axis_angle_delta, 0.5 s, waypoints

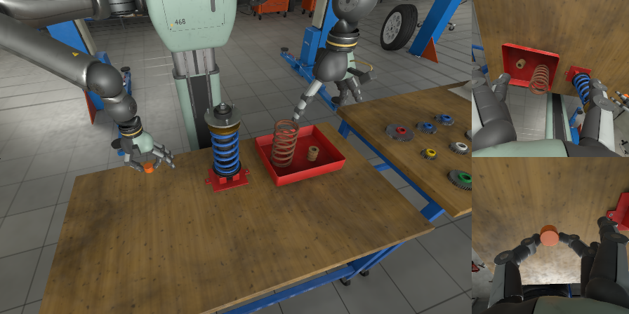R 431 -270 145, 0 0 -100, -1 100 0, 24, tips 0 -23 144, 23 80 144, 0 18 146, -23 78 145. L 595 224 371, 0 0 -100, 14 -99 0, 126, tips 0 76 145, 23 -102 129, 0 -74 146, -23 -100 131. Base. Camera 990 -126 686, -67 20 -72, 30 95 -2

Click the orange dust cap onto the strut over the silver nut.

right position: 0.3 4.1 14.5; rotation: -0.39 0.11 -0.92 1.0; gripper: 0.8; thumb: 0.0 4.3 -2.7; index: 0.0 -0.2 0.1; middle: 0.0 -5.7 -5.2; ring: 0.0 -0.1 0.0
left position: 0.0 0.0 0.0; thumb: 0.0 -0.1 0.0; index: 0.0 0.0 0.0; middle: 0.0 0.0 0.0; ring: 0.0 -0.3 -0.2
base: 0.0 0.0 0.0
